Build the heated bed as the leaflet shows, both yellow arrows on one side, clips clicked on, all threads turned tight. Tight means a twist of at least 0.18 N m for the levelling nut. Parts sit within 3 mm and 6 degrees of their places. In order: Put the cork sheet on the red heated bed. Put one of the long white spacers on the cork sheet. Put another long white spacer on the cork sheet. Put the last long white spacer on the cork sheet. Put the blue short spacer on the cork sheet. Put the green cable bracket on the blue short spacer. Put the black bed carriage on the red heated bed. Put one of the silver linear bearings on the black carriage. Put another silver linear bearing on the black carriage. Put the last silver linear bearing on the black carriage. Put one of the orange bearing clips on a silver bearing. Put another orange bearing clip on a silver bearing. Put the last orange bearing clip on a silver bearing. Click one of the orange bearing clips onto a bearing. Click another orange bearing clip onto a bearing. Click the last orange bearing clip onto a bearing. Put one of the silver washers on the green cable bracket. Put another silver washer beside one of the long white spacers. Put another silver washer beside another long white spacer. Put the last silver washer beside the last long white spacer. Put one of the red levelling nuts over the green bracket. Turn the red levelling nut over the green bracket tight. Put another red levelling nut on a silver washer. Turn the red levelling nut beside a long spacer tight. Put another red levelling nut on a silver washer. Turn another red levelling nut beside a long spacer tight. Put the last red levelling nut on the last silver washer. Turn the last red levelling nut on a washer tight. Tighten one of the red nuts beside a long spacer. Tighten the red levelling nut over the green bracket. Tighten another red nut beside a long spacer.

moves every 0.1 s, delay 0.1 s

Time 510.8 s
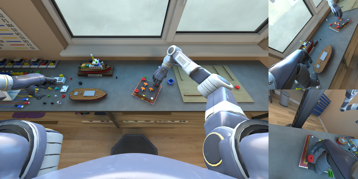C558 R546643354500600500434500425034t515522624i524571625m506571625r490540566l479539560e586584306 L395599310500600500452500412021t517478607i517428608m506457574r490460566l479461560e384592226 E500557

R502505501t500505500i500496500m500496500
hold
R501501499500505499500t500504500i500496500m500496500e503498499
R500500499501524499500i499500500m501500500
R501500499501544500500t501506498i499499499m500498499r500500498l500500498
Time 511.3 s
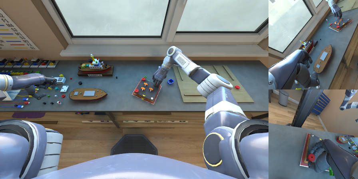C558 R546645354501600500424501436025t515527624i524567625m506567625r490540566l479539560e589585304 L395600310501600500452500412021t517478607i517428608m506457574r490460566l479461560e384592225 E500557

R502500499500554501500t501510497i499497499m500497498r500500497l501500497e538523458
R502499499500556501500i500496499
R501499498500556501500i500494499m500495499r500500497l501501497
R500499499501555500500r500500497e520520455
R500499499501552500500t502507499i499494499l500500498e508523460
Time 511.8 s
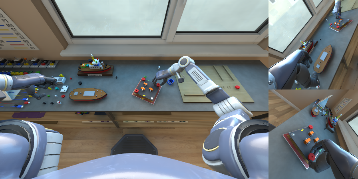C558 R546645354501600500403501523023t514529623i524568625m506567625r490540562l479540556e603595284 L395599310501600500452500412021t517478607i517428608m506457574r490460566l479461560e384592226 E500557

R500499499500550500500r500500497l500500498e497527467
R500499499500549501500
R500499499500548500500t503510498i499494499m500495499r500501497l500501498
R500499500500549500500
R500499500501553500500
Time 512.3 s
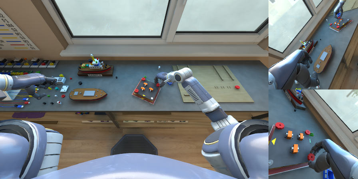C558 R546645354500600499460501591023t514528624i524567625m506566625r490541558l479541553e602608268 L395599310500600500452500412021t517478607i517428608m506457574r490460566l479461560e384592226 E500557

R501499500501555500500t502511497r500501499l500501498
R501499500500556500500e466512523
R501500500499556499500
R501499500499556499500r499501499e466497539
R501499500500546499500t502507498i500498499m500498499
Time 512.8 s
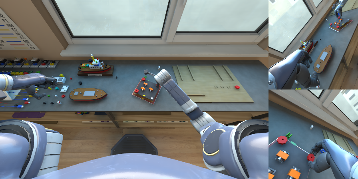C558 R546645354499600500557500582023t514527624i524566625m507565625r490542557l478542551e585617275 L395600310500600500452500412021t517478607i517428608m506457574r490460566l479461560e384592226 E500557

R501498500500525499500t500501500i500501500m500501500r500499500
R501497499499509499500t501499500i500502500m500502500r501499501
R502495499499501499500t501498500i500503500m500503500
R501496499500488500500t501497500i500504500m500504500
R501498499500466500500t500497500i500503500e523503479
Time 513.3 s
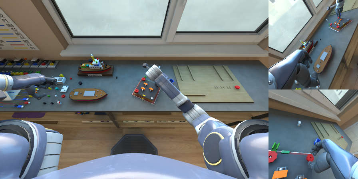C558 R546643355500600501577500564029t514525624i524569625m507569625r491541557l478542551e578616283 L395600310501600500452500412021t517478607i517428608m506457574r490460566l479461560e384592226 E500557

R501500498499450500500r499500503l501498502
R501500498500445500500t500499500i500501500m500501500r499499504l500498505e533499467
R500500499500445500500
R500500499500444500500r500499506
R501500499500445500500l500501503e534477492
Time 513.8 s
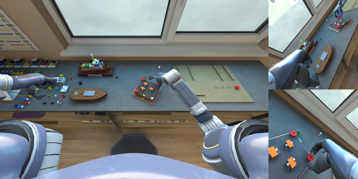C558 R546643354501600500488501599033t514523624i524571625m507571625r490540562l478540555e595614269 L395599310501600500452500412021t517478607i517428608m506457574r490460566l479461560e384592226 E500557

R501500499500447501500r500501503
R502500499500449501500r500500502l501500502
R502499500500450501500r500500501
R501498500500449501500t501500500
R499498500500447501500l500499501
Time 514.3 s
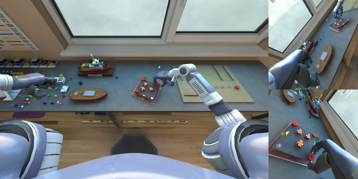C558 R547643354501600500416501555033t514523624i524571625m507571625r490540566l479540558e605602273 L395599310500600500452500412021t517478607i517428608m506457574r490460566l479461560e384592226 E500557

R499499500500445500500
R500499500500445500500
R500499499500445501500l500500501e472473548
R500499499500444501500
R500499499500448500500
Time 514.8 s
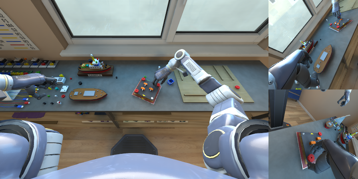C558 R546643354500600500410500456033t515523624i524571625m507571625r490540566l478539559e596590296 L395600310500600500452500412021t517478607i517428608m506457574r490460566l479461560e384592226 E500557

R500499499500468500500
hold
hold
hold
hold
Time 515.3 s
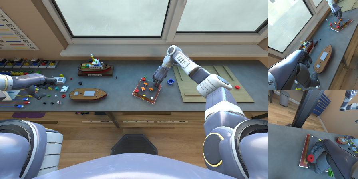C558 R546643354500600500433500426033t515523624i524571625m507571625r490540566l478539560e585584306 L395600310500600500452500412021t517478607i517428608m506457574r490460566l479461560e384592226 E500557

hold
R500502500501498500500t500505500i500496500m500495500
R501505500
Ri500496500m500495500
R501501499500505500500t500501500i499500500m500499500
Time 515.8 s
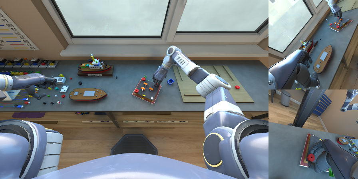C558 R546644355500600501434500424026t515526624i524567625m507567625r490540566l478539560e585584306 L395600310501600500452500412021t517478607i517428608m506457574r490460566l479461560e384592226 E500557

R501500499500524500500t500505499i500499500m500498499r500500498l501500499e519507486
R501500499500544500500r500500497l501500497
R501500498500554500500t501504499
R501499499500556500500t502505499m499497499r500500497l500500497e532525453
R501499499501556501500t502505499i499498500m499496499r500500497l500500498
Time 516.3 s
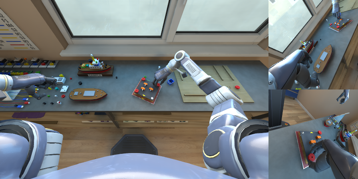C558 R546645355501600500400501490024t515528624i524567625m507568625r490540563l479539557e599594290 L395599310500600500452500412021t517478607i517428608m506457574r490460566l479461560e384592226 E500557

R501499499501556501500t502506498i499497499m500495498l501501498e520521454
R501499499500553500500t501507498i499496498r500500497l501501498
R500499500500550500500t501504499i499497499l500501498
R500499500501549501500r500501497l500500498
R500499499501548501500m499497499l500500498
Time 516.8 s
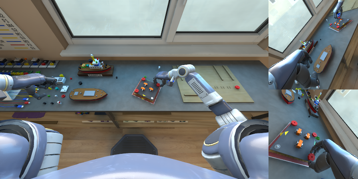C558 R546645355501600500437500577024t514528624i523567625m507566625r490540559l479540553e605604271 L395600310501600500452500412021t517478607i517428608m506457574r490460566l479461560e384592226 E500557

R500499499500549501500t503506499l500501498
R500499499500551500500t503508498i500496499r499501499
R500499499500545500500t502505499i500498500r500501499
R500499499500527499500t501501500i500499500m501500500r500500501l500499501
R499498500t501499500i500502500m501502500l500499501
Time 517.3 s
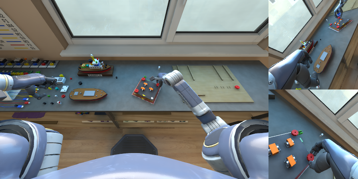C558 R546644355499600501507499600023t513528624i524567625m506565624r490541557l478541551e594614269 L395600310500600500452500412021t517478607i517428608m506457574r490460566l479461560e384592226 E500557

R500495499t501497500i500503500m500504500r500499501
R501494499499490500500t501496500i500505500m500505500e509493502
R501497499499470500500t501496500m500505500r500500501l501500501e522486496
R501499499500455500500t501497500m500504501r500499503l501498503
R502500498500452500500t501498500i500501500r500500506l501499505
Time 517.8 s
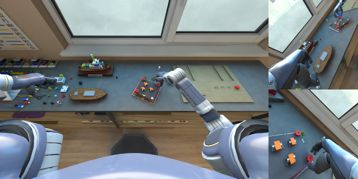C558 R546642355501600500472500596034t514523624i524572625m506571624r490540559l479540554e600609269 L395599310501600500452500412021t517478607i517428608m506457574r490460566l479461560e384592226 E500557

R502500499500452500500i500501500
R501499500500452500500m500501500l500500503
R500499500500452501500r500500502l500500502
R500499499500451501500r500500502l500500502
R500499499500451501500
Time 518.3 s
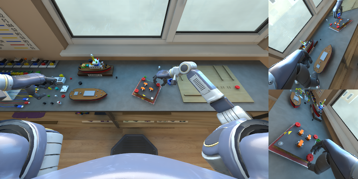C558 R546642355501600500411501546036t515522624i524573625m506573625r490540565l479539558e606599276 L395599310500600500452500412021t517478607i517428608m506457574r490460566l479461560e384592226 E500557

R499498499500467501500
Rt500499500
R501499499501498500500
hold
hold
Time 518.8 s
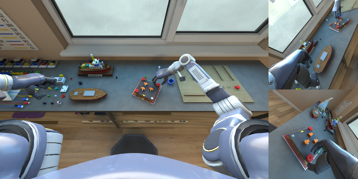C558 R546642355500600501400500509037t515521624i524573625m506573625r490540566l479539559e603595285 L395599310500600500452500412021t517478607i517428608m506457574r490460566l479461560e384592226 E500557

R500503499499498500500
R499507498499495500500i500501500
R499507499500495500500t500504500i500499500m500498500e498497505
R500506499500497500500t500502500i500497500m500497500
R501504499i500499500m500499500
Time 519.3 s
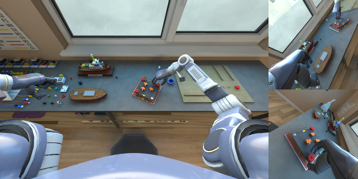C558 R546644355500600500400500503034t515523624i524572625m506572625r490540566l479539559e602594287 L395599310501600500452500412021t517478607i517428608m506457574r490460566l479461560e384592226 E500557

Rt501506499i500497499m500497499r500500498l500500499
Rt500500501i500501500m500500501r499500500l501500500
R500500499t500504500i500498500m500498500r500500499l500500499
Rt500502501i500497501m500496501r500500501l500500501
R501500499t500504500m500495500
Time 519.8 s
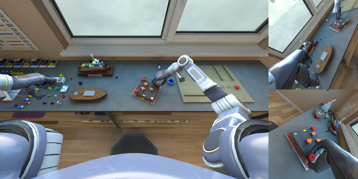C558 R546645354500600500400500503028t515526624i524569625m506569625r490540565l479539559e601594287 L395599310500600500452500412021t517478607i517428608m506457574r490460566l479461560e384592226 E500557

Rt500499500i500496500m500496500
Rt500502499i500500499m500499499
Rt500506498i500498499m500497498r500500499l500500499
Rt501511498i499497499m500495498r500500497l501500497
Rt501511497i499496499m500494498
Rt500508499m500495499r500500497l501501497
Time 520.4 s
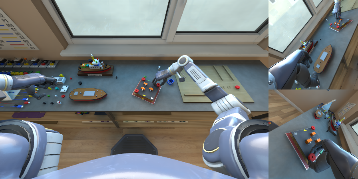C558 R546646354500600500400500503023t515528624i523566625m506567625r490540563l479539557e601595287 L395599310500600500452500412021t517478607i517428608m506457574r490460566l479461560e384592226 E500557

R500500499500501500500t500506499i500498500m500496499r500500497l501500497
R500500499500502500500
R500501499500503500500r500500497l500500498
R500501499500506500500r500500497l500500498
R500501499500515500500
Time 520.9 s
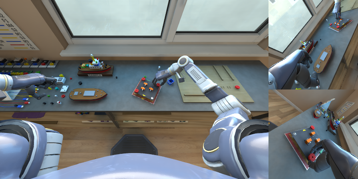C558 R546646355500600500400500508023t515528624i524566625m506567625r491540559l479539554e602595286 L395599310500600500452500412021t517478607i517428608m506457574r490460566l479461560e384592226 E500557

R500501499500525500500t501508498i500497499m500495498r500501498l500501498
R500501499500529500500t502509498
R500501499500530500500t503510497i499496499e507508479
R501500499500530500500r499501499l500501499
R501500499501528500500t504510498
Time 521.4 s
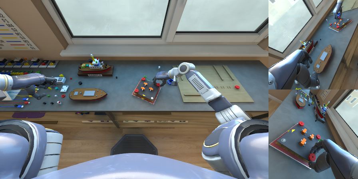C558 R546646355500600499417500556023t513528624i524566625m507567625r490541557l479541552e605600275 L395599310500600500452500412021t517478607i517428608m506457574r490460566l479461560e384592226 E500557

R500500500501518500500r499501499l500501499
R500500500500507500500
hold
hold
R501500500500510500500t505510498m499495499r500501499
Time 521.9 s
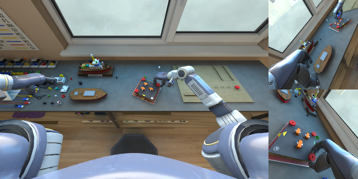C558 R546646355500600500427500569023t513528624i524566625m507567625r490542556l478542551e605602272 L395600310500600500452500412021t517478607i517428608m506457574r490460566l479461560e384592226 E500557

R501500499500519500500
R501500499500523500500
R501500500500522500500
R501500500501514500500
hold
